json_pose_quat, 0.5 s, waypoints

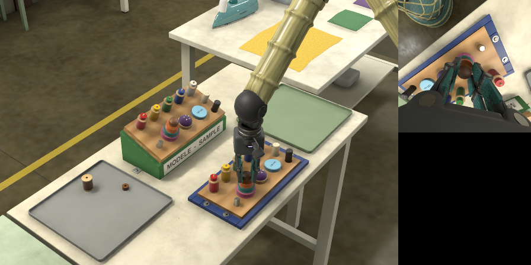R 593 -280 97, 0 0 -100, 99 13 0, 27. Base. Camera 578 1019 1204, 9 -80 -60, -99 -11 0
{"arm": {"position": [0.593, -0.280, 0.097], "rotation": [0.001, 0.660, 0.751, -0.001], "gripper": 0.027}, "base": [0.000, 0.000, 0.000]}

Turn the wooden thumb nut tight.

{"arm": {"position": [0.592, -0.280, 0.097], "rotation": [0.001, 0.907, 0.421, 0.000], "gripper": 0.000}}
